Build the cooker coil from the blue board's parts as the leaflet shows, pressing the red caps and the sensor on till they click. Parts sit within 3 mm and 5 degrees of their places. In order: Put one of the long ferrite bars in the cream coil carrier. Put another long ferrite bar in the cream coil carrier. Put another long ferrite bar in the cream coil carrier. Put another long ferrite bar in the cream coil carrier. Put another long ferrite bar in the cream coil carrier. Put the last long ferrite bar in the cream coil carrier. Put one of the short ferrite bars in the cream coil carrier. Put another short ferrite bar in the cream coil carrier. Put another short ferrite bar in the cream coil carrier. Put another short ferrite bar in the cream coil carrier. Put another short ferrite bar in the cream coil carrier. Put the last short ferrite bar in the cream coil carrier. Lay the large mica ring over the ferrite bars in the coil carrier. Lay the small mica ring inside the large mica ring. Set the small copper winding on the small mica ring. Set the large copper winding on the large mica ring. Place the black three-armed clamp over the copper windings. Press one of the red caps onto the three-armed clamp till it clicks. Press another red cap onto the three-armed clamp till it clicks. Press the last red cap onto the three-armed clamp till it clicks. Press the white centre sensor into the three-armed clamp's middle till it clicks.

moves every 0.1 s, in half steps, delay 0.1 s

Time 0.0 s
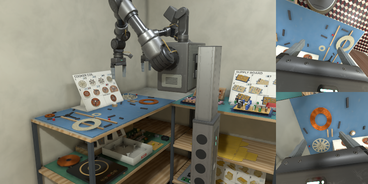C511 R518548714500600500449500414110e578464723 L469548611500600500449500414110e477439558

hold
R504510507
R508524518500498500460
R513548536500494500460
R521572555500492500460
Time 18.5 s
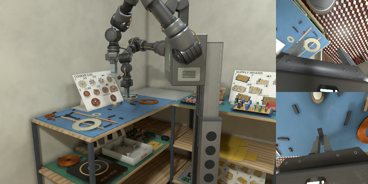C511 R479592668500600500552500586013e504494719 L467537552500600500499500400110e501429510

R502508634503534501500e599514566
R502508634502534499500e592512554
R502508634500536500500e582508541
R503508636501536502500e579520536
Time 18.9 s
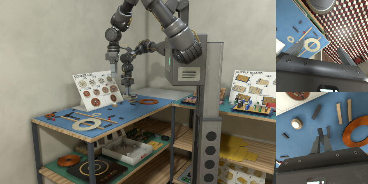C511 R479594693500600500569500573013e519497729 L467537551500600500499500400110e501429510

R502508634503534501500
R503508636502534499500
R501508632502532499500
R500510628501528502500
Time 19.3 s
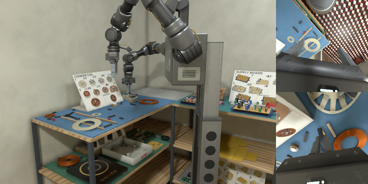C511 R480596724501600499586500551013e534501735 L468537552500600500499500400110e501429510

R500516615501524502500
R499526581503516501500
R497534543
R494528515
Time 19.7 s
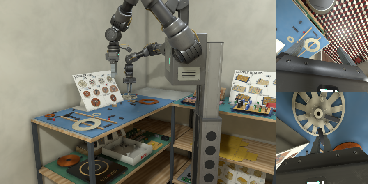C511 R481600745500600500593500537013e534503735 L468537552500600500499500400110e501428510

R497518502500500500500
R499508498
R501504497
hold
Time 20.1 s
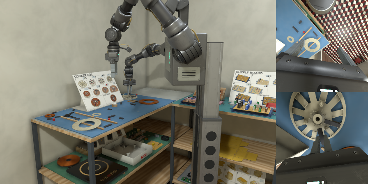C511 R480604746500600500593500537013e532504735 L467537551500600500499500400110e501428510

hold
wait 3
R500500500
hold
hold
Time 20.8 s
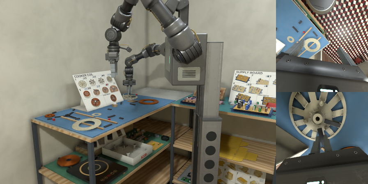C511 R480604746500600500593500537013e532504735 L467537551500600500499500400110e501428510

hold
R499516498
R499532498
R500538500
R499532503
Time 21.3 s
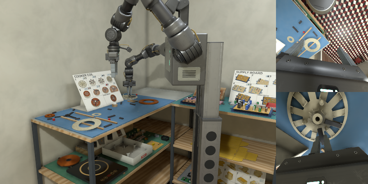C511 R480608746500600500593500537013e530506734 L468537551500600500499500400110e501428510

R500524500
R500516500
R502508499
R500504500
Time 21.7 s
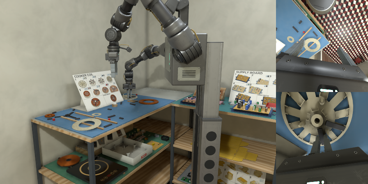C511 R480613746500600500593500537013e529508733 L467537551500600500499500400110e501428510

hold
hold
R500502500500502500510
R500502500500502500506
R500502500500500500500
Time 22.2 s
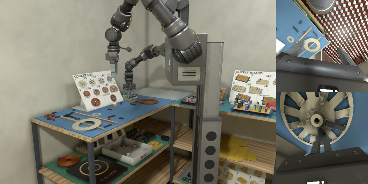C511 R480613746500600500593500536022e529508734 L468537551500600500499500400110e501429510

hold
R500492500
R500472500
R495454482500502500513
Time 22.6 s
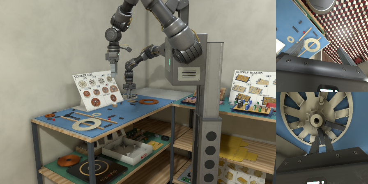C511 R480613746500600500593500537019e529508734 L467537551500600500499500400110e501429510

R490446449500508500500
R482452414500514500500
R474466391500518500500
R467482379499520498500
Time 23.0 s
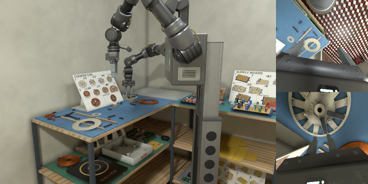C511 R478602734500600500595500530032e530504734 L468537551500600500499500400110e501428510

R465494375499522498500
R459504381500528500500
R453510391500534500500e424500462
R456516417498532501500
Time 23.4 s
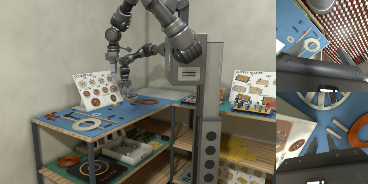C511 R469602709500600501599500513032e517504728 L467537551500600500499500400110e501428510

R473526451500522500500
R488528479500512500500
R496518493
R500508500
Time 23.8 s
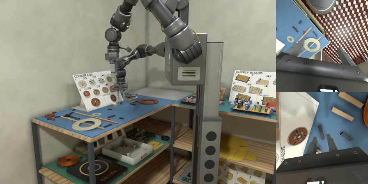C511 R464606700500600501600500499032e510507724 L467538551500600500499500400110e501428510

R500502500
hold
hold
hold
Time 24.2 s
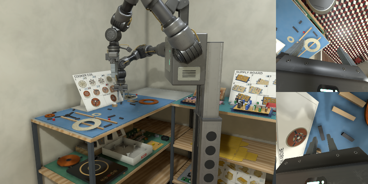C511 R464607700500600500600500499032e510507724 L467537551500600500499500400110e501428510

R500512500
R500524500
R500530500
R500526500
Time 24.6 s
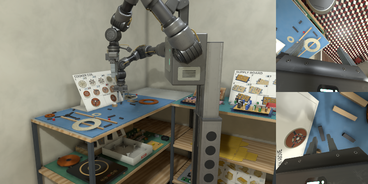C511 R464610700500600500600500499032e509509724 L468537551500600500499500400110e501428510

R500520500
R500514500
R500508500
R500504500500500500475
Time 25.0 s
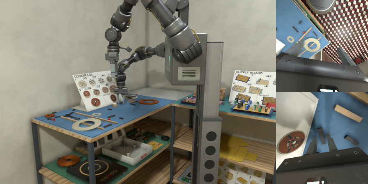C511 R464614700500600500600500499032e509511723 L467537551500600500499500400110e501428510

hold
hold
hold
hold
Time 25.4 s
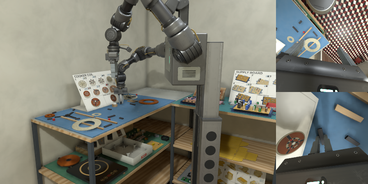C511 R464614700500600500600500499014e509511723 L467537551500600500499500400110e501428510

hold
R502496499
R502478499
R502456508498502501500
R510436538497516499500
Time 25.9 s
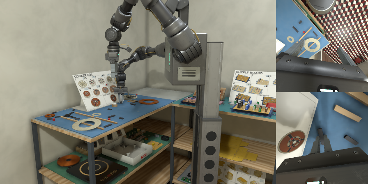C511 R464612700500600500600500499013e509510723 L467537551500600500499500400110e501428510

R523432574496530500500
R537450603494532501500
R546472616494532501500
R537482624492540502500
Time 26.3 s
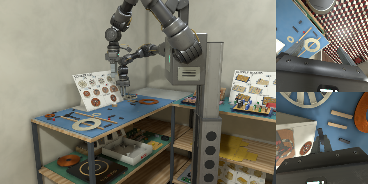C511 R469600716499600497598500480013e521505730 L467537551500600500499500400110e501428510

R517482625492550502500e544492517
R485490616500554500500
R459502603510550494500
R458520569512534493500
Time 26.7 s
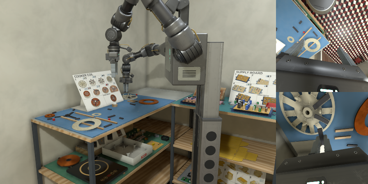C511 R470598743498600495583500445013e525504732 L468537552500600500499500400110e501428510

R471532534510518494500
R489530513
R497518504502502499500
R500508500
